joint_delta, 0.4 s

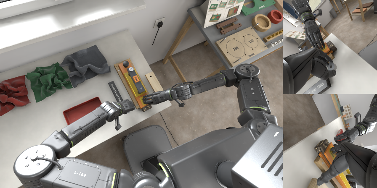R joints 66 45 -103 126 38 -35 -6, 369 -20 53, 39 8 -92, -13 99 3, 81, tips 13 -10 103, 18 91 103, 4 89 105, -11 90 102, -24 88 86. L joints 86 60 -122 124 83 -27 -25, 353 138 48, 0 0 -100, -13 99 0, 18, tips 12 -25 104, 18 -57 105, 3 -55 105, -11 -50 102, -23 -52 92. Torso joints 791. Base. Camera 244 231 866, 20 -23 -95, -36 -92 15

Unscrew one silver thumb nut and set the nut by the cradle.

R501491496494499484500500t500500500i507498500m500500500 L448473493454469541496485t501488496i499509498m500503499r500499500l500500500 B500500500
